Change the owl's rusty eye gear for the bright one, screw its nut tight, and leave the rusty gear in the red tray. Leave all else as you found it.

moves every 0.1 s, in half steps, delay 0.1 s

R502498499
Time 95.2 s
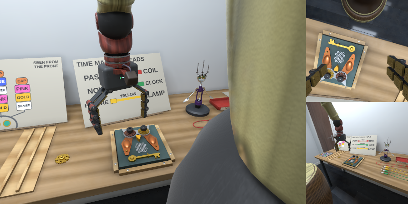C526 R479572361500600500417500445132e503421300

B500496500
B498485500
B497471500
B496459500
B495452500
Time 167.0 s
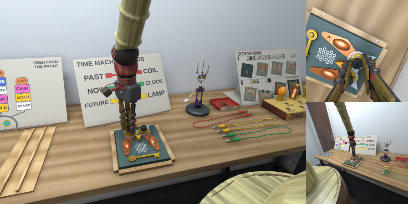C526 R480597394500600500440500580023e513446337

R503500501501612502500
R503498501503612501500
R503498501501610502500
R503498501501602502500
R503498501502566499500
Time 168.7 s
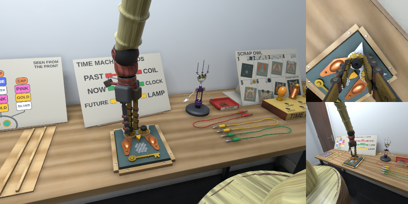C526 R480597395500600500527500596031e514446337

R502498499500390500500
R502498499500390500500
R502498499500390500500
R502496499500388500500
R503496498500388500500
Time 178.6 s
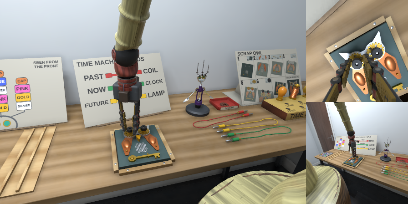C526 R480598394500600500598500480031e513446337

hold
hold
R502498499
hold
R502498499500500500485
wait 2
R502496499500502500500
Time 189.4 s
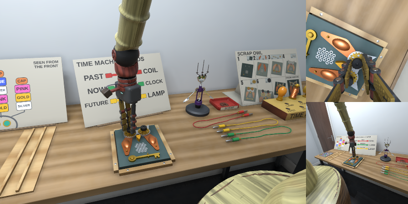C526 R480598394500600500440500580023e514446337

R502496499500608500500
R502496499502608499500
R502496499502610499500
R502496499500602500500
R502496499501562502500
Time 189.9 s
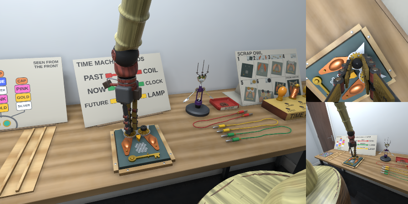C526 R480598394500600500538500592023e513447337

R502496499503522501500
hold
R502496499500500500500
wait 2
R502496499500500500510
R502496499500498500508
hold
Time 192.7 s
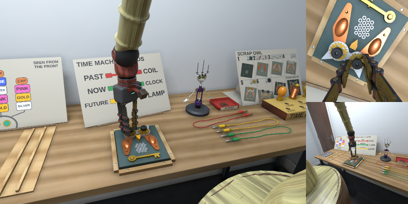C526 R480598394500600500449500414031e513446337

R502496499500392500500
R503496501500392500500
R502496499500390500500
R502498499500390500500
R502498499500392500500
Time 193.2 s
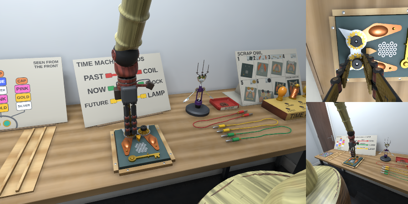C526 R480598394500600500538500408031e513447337

R502496499500392500500
R502496499500392500500
R502496499500392500500
R502498499500398500500
R502498499500436500500
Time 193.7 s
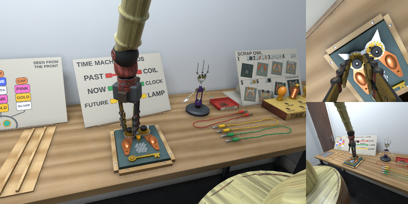C526 R480598394501600500599499484031e513447337

R503496498500478500500
hold
hold
R503498501501500502468
hold
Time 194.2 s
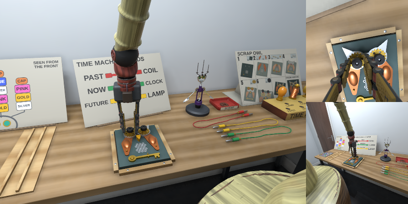C526 R480598394500600500599499513031e513446337

R502498499500504500500
R502496499500508500500
R502496499500518500500
R502496499500536500500
R503496498500568500500
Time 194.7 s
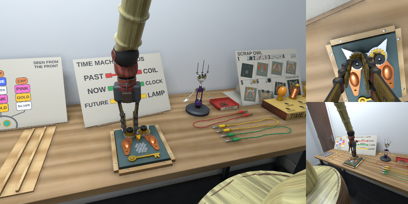C526 R480598394500600500600500502024e513446337

R503496498500594500500
R503496498500606500500
R503496498501608502500
R503496498501608502500
R503496498500610500500
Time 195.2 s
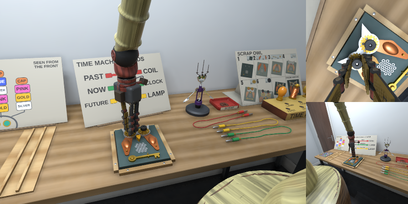C526 R480598394500600500571500430023e513446337

R503496498501610502500
R503496498501608502500
R503496498500608500500
R502496499500610500500
R502496499500610500500
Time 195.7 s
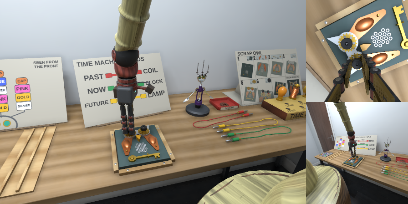C526 R480598394500600500467500406023e513447337

R502496499501608502500
R502496499501608502500
R502496499500610500500
R502496499500610500500
R502496499500608500500
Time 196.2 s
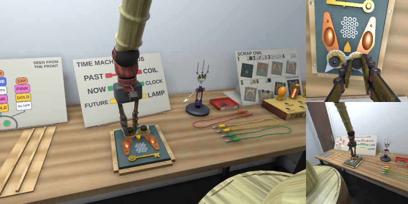C526 R480598394500600500405500470023e514447337

R502496499500608500500
R502496499500610500500
R502496499500610500500
R502494499500610500500
R502494499500610500500
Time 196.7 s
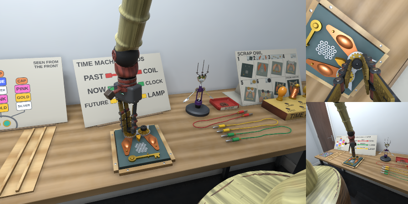C526 R480598394500600500425500566023e514447337

R502494499500610500500
R502494499502612499500
R503494501502612499500
R503494498501612502500
R503496498501604502500
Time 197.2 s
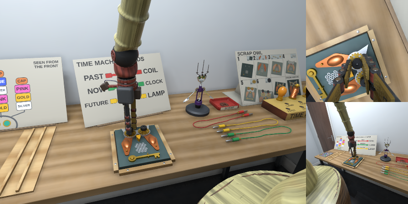C526 R480598394501600500517500599024e513447337

R503496498500568500500
hold
R502496499500506500500
hold
R502496499500502500526
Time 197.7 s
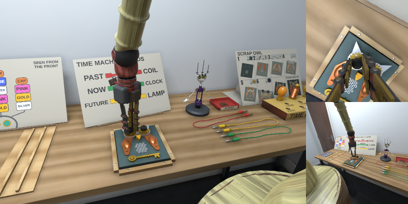C526 R480598394500600500562500579023e513447337

hold
hold
hold
hold
hold
hold
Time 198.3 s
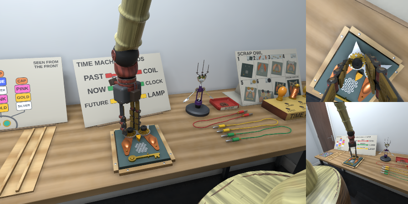C526 R480598394500600500562500578045e513447337

hold
hold
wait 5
R504492499
R504470499
R505444497
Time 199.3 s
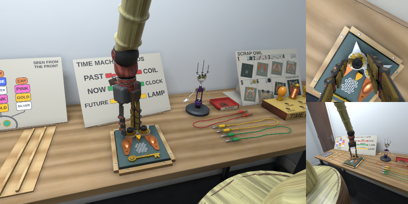C526 R480597394500600500562500578049e514445336

R508418490
R513406479
R522408461
R530420448
R532438450
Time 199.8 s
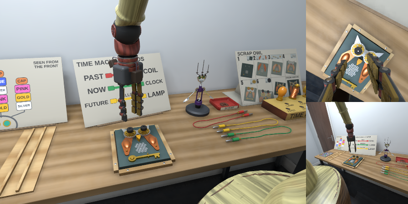C526 R482578390500600501562500578049e520433326

R525456459
R514476478
hold
R502498499
hold
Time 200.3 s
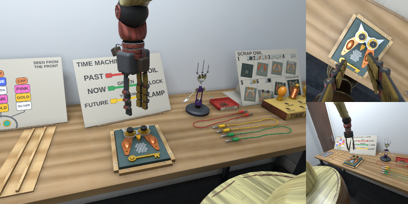C526 R487568381500600500562500578049e526425316

hold
R503496498
hold
R503496498
hold
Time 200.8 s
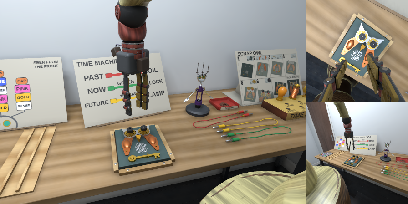C526 R487568381500600500562500578049e526425316

hold
hold
hold
hold
hold
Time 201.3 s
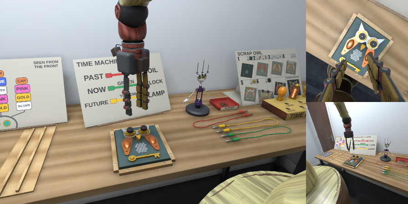C526 R487568381500600500562500578049e526425316

hold
hold
hold
hold
hold
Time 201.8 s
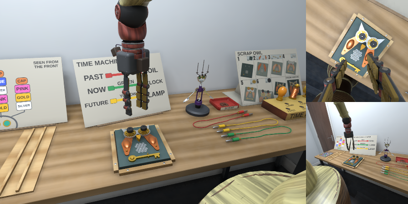C526 R487568381500600500562500578049e526425316

done
